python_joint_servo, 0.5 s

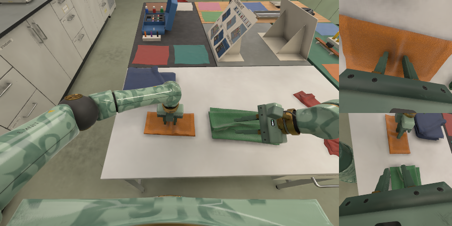R joints 19 85 -38 134 -108 41 -68, 357 -242 1000, 34 58 -74, 91 1 42, 30. L joints 67 4 -90 66 92 -93 89, 471 -2 838, 1 1 -100, -6 -100 -1, 36. Torso joints 388. Base. Head 0 55. Camera 121 0 1414, 57 0 -82, 0 -100 0
right.servo_j([0.328, 1.491, -0.661, 2.341, -1.891, 0.720, -1.187])
right.gripper.move(0.030)
left.servo_j([1.170, 0.077, -1.572, 1.159, 1.608, -1.616, 1.556])
left.gripper.move(0.036)
torso.move(0.388)
base.move(0.000, 0.000, 0.000)
head.move(0.001, 0.959)

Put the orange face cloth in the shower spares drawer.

right.servo_j([0.330, 1.490, -0.661, 2.339, -1.890, 0.723, -1.190])
left.servo_j([1.167, 0.072, -1.574, 1.146, 1.610, -1.618, 1.550])
left.gripper.move(0.027)
head.move(0.001, 0.956)
